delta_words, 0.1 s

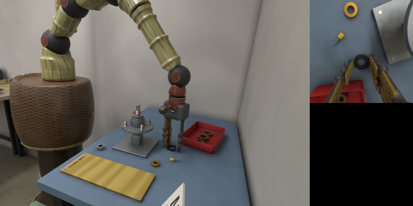R 93 357 635, 0 100 0, -77 0 64, 42. Base. Camera 378, 2 28 96, 100 -6 0

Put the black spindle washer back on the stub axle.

R up 11 tipaway 0 close 9 B500500500
